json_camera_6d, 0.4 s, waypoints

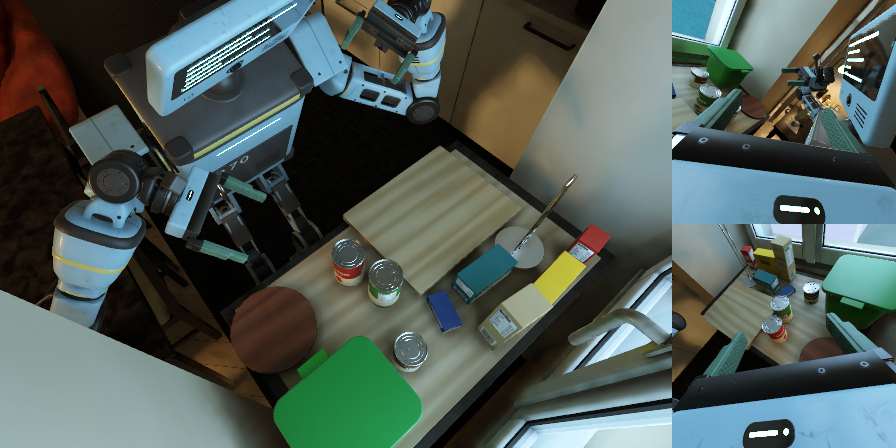R -149 2 650, 86 36 36, -17 87 -47, 110. L 72 -325 746, -45 81 -37, -84 -52 -13, 110. Camera 872, -6 -51 -86
{"right": {"position": [-0.149, 0.002, 0.650], "rotation": [0.484, -0.345, -0.804, -0.167, 0.865, -0.473], "gripper": 0.110}, "left": {"position": [0.072, -0.325, 0.746], "rotation": [0.295, -0.255, -0.921, -0.843, -0.524, -0.125], "gripper": 0.110}}

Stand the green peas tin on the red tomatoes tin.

{"right": {"position": [-0.031, 0.047, 0.730], "rotation": [0.662, -0.187, -0.726, -0.264, 0.848, -0.459], "gripper": 0.110}, "left": {"position": [0.072, -0.325, 0.746], "rotation": [0.296, -0.255, -0.921, -0.842, -0.524, -0.125], "gripper": 0.110}}
